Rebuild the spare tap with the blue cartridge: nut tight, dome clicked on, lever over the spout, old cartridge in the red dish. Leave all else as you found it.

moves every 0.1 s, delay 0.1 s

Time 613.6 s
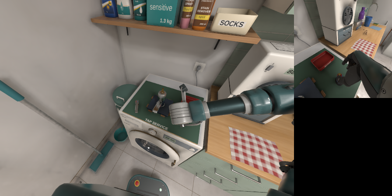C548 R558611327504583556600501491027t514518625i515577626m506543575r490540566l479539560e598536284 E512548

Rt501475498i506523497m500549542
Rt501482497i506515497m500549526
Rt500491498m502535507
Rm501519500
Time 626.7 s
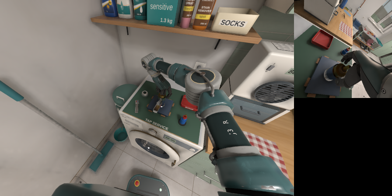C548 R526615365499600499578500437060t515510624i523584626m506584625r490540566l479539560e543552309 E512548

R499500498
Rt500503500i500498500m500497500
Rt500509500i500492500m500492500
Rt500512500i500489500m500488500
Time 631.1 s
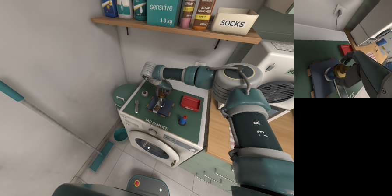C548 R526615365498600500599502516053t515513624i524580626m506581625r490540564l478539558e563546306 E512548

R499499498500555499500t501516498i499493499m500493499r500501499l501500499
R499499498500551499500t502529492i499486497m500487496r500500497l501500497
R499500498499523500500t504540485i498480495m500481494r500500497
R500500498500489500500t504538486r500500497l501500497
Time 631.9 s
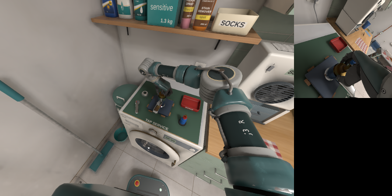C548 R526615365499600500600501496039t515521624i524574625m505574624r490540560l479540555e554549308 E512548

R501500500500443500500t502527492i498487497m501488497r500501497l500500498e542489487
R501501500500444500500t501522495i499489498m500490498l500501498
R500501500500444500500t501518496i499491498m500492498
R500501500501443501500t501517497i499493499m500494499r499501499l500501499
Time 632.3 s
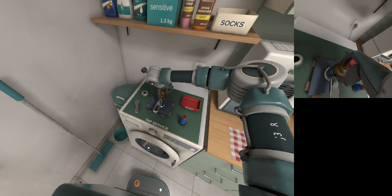C548 R526615366499600499571501571040t515519624i524574625m506574625r490541557l479540552e572542303 E512548

R499501499501443501500t501517497l500501499
R499501499501444500500t501524494i499491498m500492498r500502499
R499501499501451500500t501529491i498487497m500488496l500501500
R499501499500458500500t501531491i498486497m500487496
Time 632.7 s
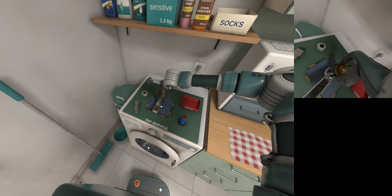C548 R525615366499600499497501600040t516520624i524574625m506574625r490542556l478541551e588541294 E512548

R499501499500463501500t502533489i498484496m500485495
R499501500501475501500i498483496
Rt502531491i498484497m500486496
Rt501530491i498485497m500487496
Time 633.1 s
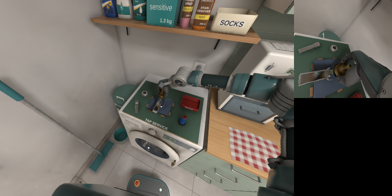C548 R525615366499600499455500589039t516520624i524574625m506574625r490543556l478542551e594542290 E512548

Rt501529492i498486497m500488497
Rt501523494i499489498m500490498
R499501499501509499500t500510498i500495499m500496499
R500500499501522499500t500499500i500501500m500500499
R500500499501537499500m500501500e490507509
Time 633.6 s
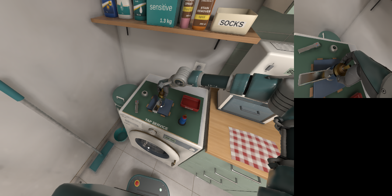C548 R525615366499600499459500591040t515520624i524574625m506575625r490543556l478542551e594542290 E512548

R500500499501549499500t501499500i499501500m500501500
R499499499501554500500t501498500i499501500m500502500
R498498500501555499500t501496500i500504500m500504500
R498499500500556499500t500491500i500508500m500507500r500498503l500500503
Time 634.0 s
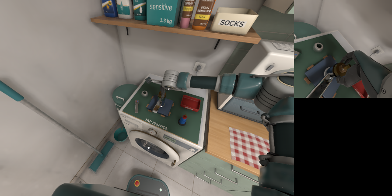C548 R526615365499600500524500597045t515517624i524577625m506577625r490543556l478542551e586544295 E512548

R498499500500556499500i500505500m500504501r500498506l501498505
R498500499500556499500t500497500r500499504l500499503e454507519
R498499499500555500500t500504500i500498500m500499500r500499507l501498506
R498499498500555500500t500510500i500493500m500493500
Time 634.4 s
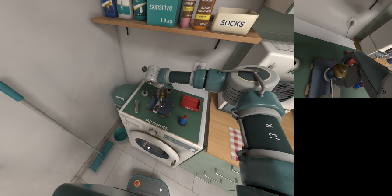C548 R526615365499600501588500547059t515509624i524583625m506582626r490541561l478540555e568546304 E512548

R498499498500555500500t500508500i500492500e456514511
R498499499500555499500t500506500i500497500m500497500r499500500l501500500
R499499499500553499500t501513498i499496499m500496498r500500498l500500498e457511506
R499500498500527500500t502521495i499492498m500492497r500500497l500500497
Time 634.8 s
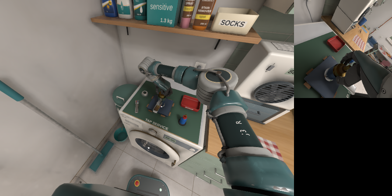C548 R526615365500600500594500466045t515517624i524576625m506576625r490540566l479539560e551552309 E512548

R501499499501492500500t502523494i499490498m500491497r500500497
R502498499501465500500t502523494i499486498m500487497r500500497l501501497
R502498499500451500500r500500497
R502498500500446500500t502524494r500500497l501501498
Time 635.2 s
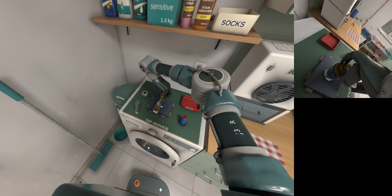C548 R526615365500600501594501465040t515520624i524576625m506575624r490540562l479539556e550550309 E512548

R501499500500444500500r500500497l500500498
R501499500500444499500
R501499500500444499500m500490497r500501498l500500498
R501499500500444500500
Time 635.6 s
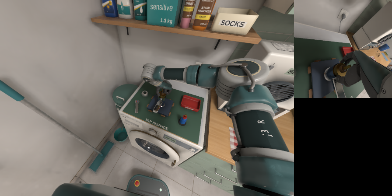C548 R526615365500600500589500545040t515519624i524574625m506573625r490540559l479540553e566542305 E512548

R500499500500444500500
R500499500500444500500r499501499l500501499
R500499499500445500500
R499499499500451500500
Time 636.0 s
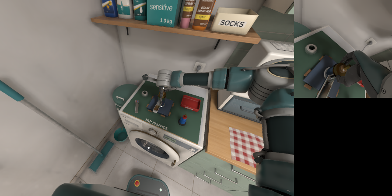C548 R526615365500600500527500596040t516519624i524574625m506573625r490541557l479540552e584538296 E512548

R499499499500459501500t500525493r500501499l500501499e517497487
R499500499500464501500t499523494
R499499499501482500500t499511498i499494499m500495499
R499499499501508500500t501500500i501500500m500499500r500499501l500499501
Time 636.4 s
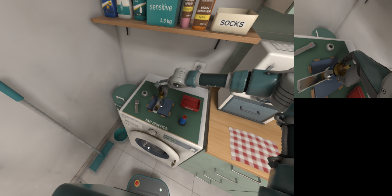C548 R526615365500600500464500593039t516520624i524575625m506574625r490542556l478542551e592538290 E512548

R499500499500531500500t501499500i500501500m500501500e494506506
R499500499500546500500t501498500i500501500m500501500
R499500500500554500500t501498500i499502500m500502500
R498499500501556500500t501497500i499503500m500502500
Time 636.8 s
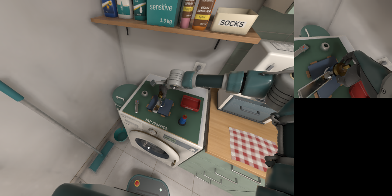C548 R526615365500600500500500600044t516518624i524577625m506576625r490541557l478541552e589539292 E512548

R497499500501556500500t500492500i500506500m500506500r500500503l501500502
R498499500500556500500t499493500i500504500l500500503
R498500499499556500500t499496500m501503500l500499503
R498500499499555499500t499502500m501500500r500499506l501498506e453510517
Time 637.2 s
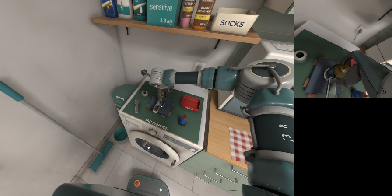C548 R526615365499600501574500567056t516511624i524583625m506581625r490541559l478541554e573542302 E512548

R498500499500555499500t499509500i500494500m500493500r500499506
R498499498500556500500t499512500i500489500m500490500
R498499498500556500500t500507500i500496500m500497500
R499500499500555500500t501514498i499496499m500496499r500501498l500501498
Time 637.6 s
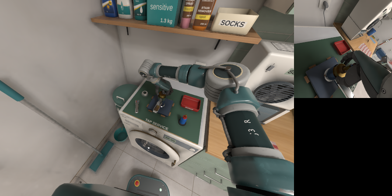C548 R526615365499600500600501490045t515516624i524577626m506576625r490540565l479539560e555547308 E512548

R499501498500532500500t503522495i499493498m500492497r500500497l501500497
R500500498500498500500t503522494i499491498m500490496r500500497l501500497
R501499499501470500500t503524494i499486498m500486496r500500497l501500497
R502499499501454500500t501524494r500500497
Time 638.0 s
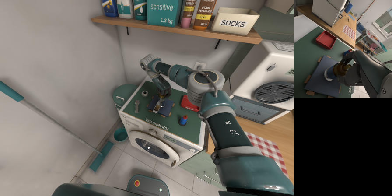C548 R526615365500600500586500449040t516520624i524576625m506575625r490540563l479539557e547552309 E512548

R502499499500446499500r500500497l500500498
R501499500500444499500r500500497l500500498
R501500500499444500500e541488488
R501500500499444500500i498489498r500501498l500501498
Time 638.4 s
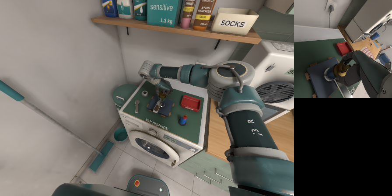C548 R526615365500600501598500521040t515519624i524574625m506574625r490540559l479539554e561544307 E512548

R501499500500444500500
R500500500500444500500
R500500500500444500500r499501499l500501499
R500500499500444500500
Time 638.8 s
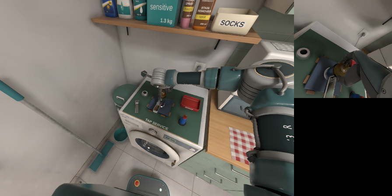C548 R526615365500600500550501587040t515519624i524574625m506574625r490541557l479540552e579540299 E512548

R500500499501449500500
R499500499500457500500r500501499l500501499
R499500498500462500500
R499500499500472501500
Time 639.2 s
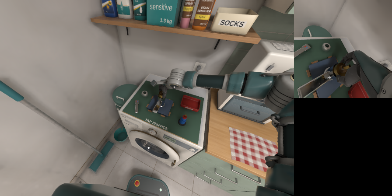C548 R526614365500600500478500598040t516520624i524575625m506574625r490542556l478541551e592540291 E512548

R500500499501487501500
hold
R499500499
hold
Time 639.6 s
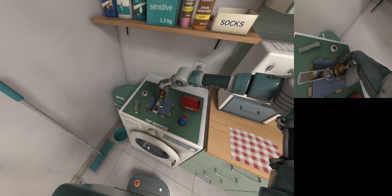C548 R526614365500600501454499589040t516520624i524575625m506574625r490542556l478542551e594541289 E512548

R499500499500506500500t500513498i499494499m500494499
R499500499500518500500t500501500i500500501m500499500
R499500499499533500500t501499500i500501500m500501500e491504508
R499501499500546500500t501499500i500501500m500501500e484510514
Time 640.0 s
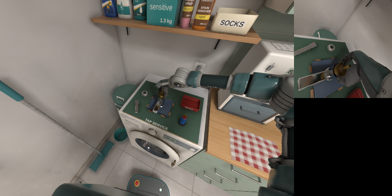C548 R526614365499600500472500596042t515519624i524576626m506576625r490542556l478542551e594541289 E512548

R498500499500553500500t501498500i500501500m500502500
R498498500501555499500t500497500i500502500m500502500
R498498500501556499500t500492500i499507500m500506500r500500503l500499503
R498499500500556500500t500494500i499505499r500499504
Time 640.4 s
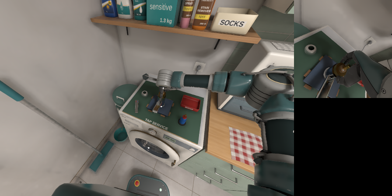C548 R526614365499600501547500588048t515516624i524579626m506578625r490542556l478542551e583543297 E512548

R498500499500556500500m500503500r500498507l501498506e453507521
R498500499500556500500r500499505l501499503
R498499499500556500500t500506500i500495500m500494500r500499506l501499505
R498500498499555500500t500511500i500489500m500489500e455510511
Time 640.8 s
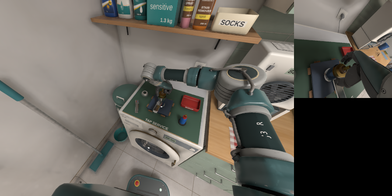C548 R526614365499600501597500523057t515511624i523583625m506582625r490540563l478540556e565546305 E512548

R498499499500555500500t500505499i500498500m500498499r500500502
R498498499501555500500t501511499i500497500m500497499r500501498l500500499
R499500498500536500500t502519497i500494499m500494498r500500497l500500497e472511503
R500500498500502500500t502523495i499490498m499490497r500500497
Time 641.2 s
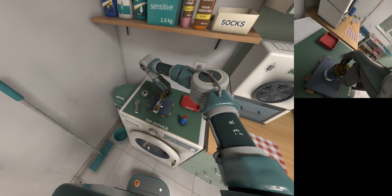C548 R526615365500600501585501447042t515519624i523577625m506576625r490540565l479539559e548552309 E512548

R501499499500473500500i499490498r500500497l501501497
R502499499500455500500t502524494i499486498m500486497r500500497
R502499499500446499500r500500497l501501498
R502499500500444499500m500488497r500500497l500500498
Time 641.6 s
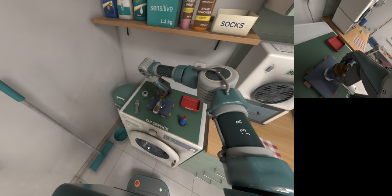C548 R526616365499600501599501488040t515520624i524575625m506574625r490540561l479540555e553549309 E512548

R501499500500444500500t501525493l500500498
R501500500500444500500r500501497l500500498
R501500500500444499500
R500500500500444499500
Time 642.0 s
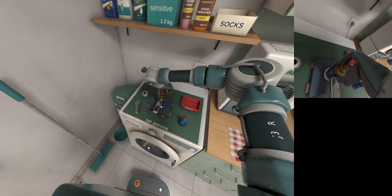C548 R526615365499600500576500565040t515519624i524574625m506574625r490541558l479541552e569541304 E512548

R500500500500444500500t501526493r500501499l500501499
R500500499500444500500
R500500499500448500500
R499500499500457500500r499501499e519498485
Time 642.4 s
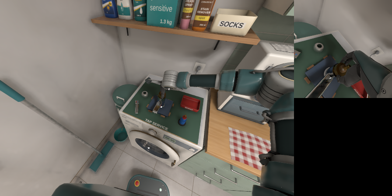C548 R526615365500600500504500600039t516520624i524575625m506574625r490542557l478541551e586539294 E512548

R499500499500463500500
R499499499501475500500t500515497i499492499m500493498r500501500
R499499499501500501500t500502500i500499500m500498500r501500500
R499500499500524500500t500499500i500501500m500501500e495504505
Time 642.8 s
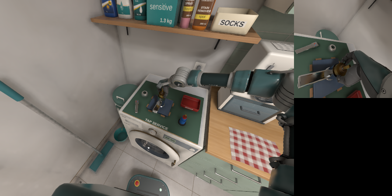C548 R526614365500600501461500592040t515520624i524575626m506575625r490542556l478542551e592537289 E512548

R499500499500542500500t501498500i500501500m500501500r500499500e485508513
R499500500500552500500t501498500i500501500m500501500
R498499500501556500500t501498500i500502500m500502500
R498499500501556500500t500493500i499507500m500506500r500499502l500499502
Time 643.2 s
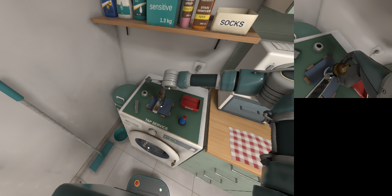C548 R526614365499600500524500597045t515517624i525578626m506577625r490542556l478542551e587539294 E512548

R498499500500556500500t500492500i499505500r500499504l500499503
R498500499500556500500t500495500r499501505l501497504
R498500499500555499500t500499500r500500506l501499505e453508518
R498500499499555499500t500507500i500496500m501495500r500499506l500499505
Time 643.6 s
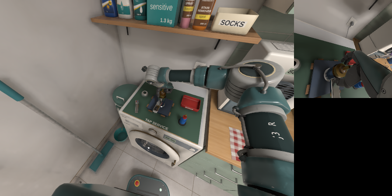C548 R526614365499600501588500547058t515510624i524583626m506582625r490541561l479539555e570542303 E512548

R498498499500556500500t500512500i500490500m501489500
R497499498500556500500t500503500i500499500m500499500
R498500499500555500500t500509499i500497499m500498499r500500499l501500499
R499500498500541500500t501518497i499494499m499494498r500500497l501501497
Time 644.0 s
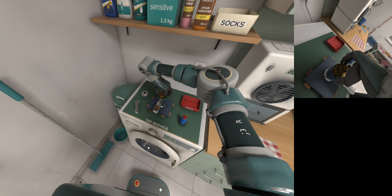C548 R526614365500600500594500466046t515517624i524578626m506577625r490540566l478539559e552549309 E512548

R500500498500509500500t502524494i499489498m500489497
R501499499501478500500r500500497l501500497
R502499499501457500500t502524494i499486498m500487497r500500497l500500498
R502499499500448500500r500500497l500500498
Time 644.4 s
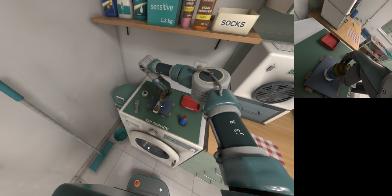C548 R526615365500600501594501465040t515521624i524576625m506575625r490540562l479539556e549551309 E512548

R502499500499445500500t502525494i499487498r500500497l500500498
R501499500500444499500t502526493r500500497l500501498e540487489
R501499500500444500500
R500499500500444500500
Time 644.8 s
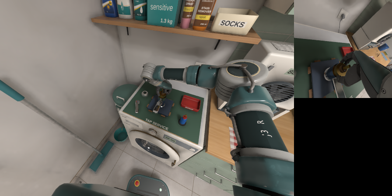C548 R526615365500600500590500544040t515520624i524574625m506574625r491540558l479540553e564543306 E512548

R500500500500443500500t502526493i498489498m500490497r499501499l500501498
R500500500500443500500
R500500499500444500500
R499500499500447500500r500501499
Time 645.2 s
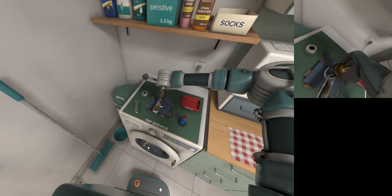C548 R526614365500600500527501596040t516520624i524575625m506574625r490541557l478541551e582540297 E512548

R499500499500454500500
R499500499500461500500
R499500499501468500500t500525493i499487497m500488496r500502499
R499499499501481501500
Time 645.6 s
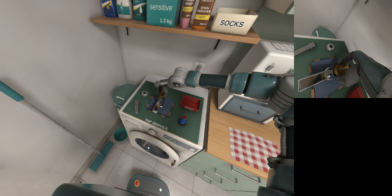C548 R526614365500600500464500593040t516521624i524575626m506574625r490542556l478541551e593540290 E512548

hold
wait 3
R498499499
hold
hold
